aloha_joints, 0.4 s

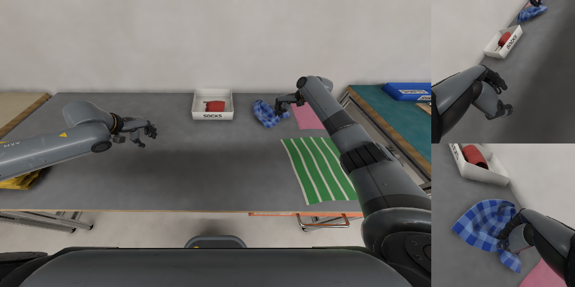R joints 49 44 -27 57 73 -63 -32, 728 -339 831, 0 0 -100, 81 59 0, 0, tips 16 37 125, 24 51 125, 6 51 126, -13 48 121. L joints 9 97 -24 134 67 -39 29, 494 275 894, 1 0 -100, -89 45 -1, 36, tips 17 -21 123, 26 -73 125, 6 -73 125, -15 -73 121. Torso joints 593. Base. Head 0 52. Camera 126 -1 1341, 61 0 -79, 0 -100 0
[0.152, 1.699, -0.411, 2.338, 1.166, -0.687, 0.502, 0.38, 0.017, -0.021, 0.123, 0.026, -0.073, 0.125, 0.006, -0.073, 0.125, -0.015, -0.073, 0.121, 0.852, 0.762, -0.470, 0.999, 1.274, -1.107, -0.553, 0.00, 0.016, 0.037, 0.125, 0.024, 0.051, 0.125, 0.006, 0.051, 0.126, -0.013, 0.048, 0.121, 0.593, 0.000, 0.000, 0.000, -0.002, 0.908]

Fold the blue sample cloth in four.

[0.152, 1.700, -0.411, 2.338, 1.165, -0.687, 0.502, 0.38, 0.017, -0.021, 0.123, 0.026, -0.073, 0.125, 0.006, -0.073, 0.125, -0.015, -0.074, 0.121, 0.858, 0.820, -0.447, 1.141, 1.246, -1.187, -0.410, 0.00, 0.022, 0.078, 0.104, 0.022, 0.029, 0.114, 0.006, 0.036, 0.118, -0.013, 0.048, 0.121, 0.593, 0.000, 0.000, 0.000, 0.000, 0.908]
